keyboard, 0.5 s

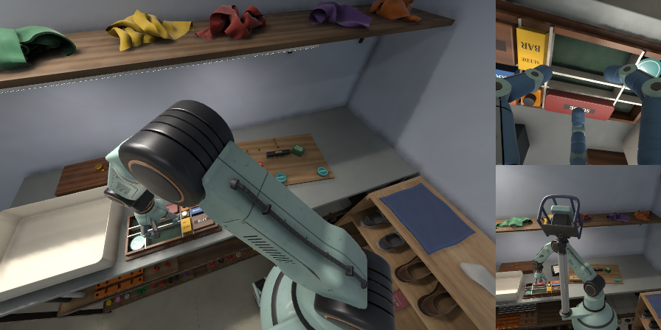R -317 661 230, -1 100 -1, -100 -1 -3, 67, tips 0 -42 146, 36 21 146, -36 21 147. Base. Head -18 53. Camera 765, 0 80 61, 100 0 0

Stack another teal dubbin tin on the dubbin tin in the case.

> d128 f2 w58 e1
